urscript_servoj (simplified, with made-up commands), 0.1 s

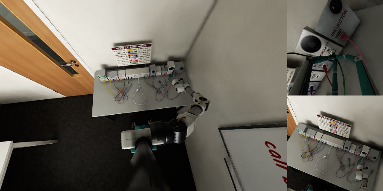R joints 45 56 -85 56 -105 -15 11, 715 -467 49, 90 4 -44, -44 -1 -90, 6, tips 0 -9 199, 9 4 199, -8 3 199. Torso joints 483. Base. Camera 32 -19 1202, 36 -4 -93, -13 -99 -1
servoj([0.7886, 0.9797, -1.4795, 0.9698, -1.8244, -0.2574, 0.1834])
rq_move(246)
set_thumb([0.000, -0.009, 0.199])
set_index([0.009, 0.004, 0.199])
set_middle([-0.008, 0.003, 0.199])
set_torso([0.483])
set_base([0.000, 0.000, 0.0000])

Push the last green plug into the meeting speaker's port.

servoj([0.8036, 0.9674, -1.4936, 0.9513, -1.8410, -0.2532, 0.2081])
rq_move(251)
set_thumb([0.000, -0.010, 0.199])
set_index([0.007, 0.005, 0.198])
set_middle([-0.006, 0.003, 0.199])
set_base([0.000, 0.000, -0.0003])
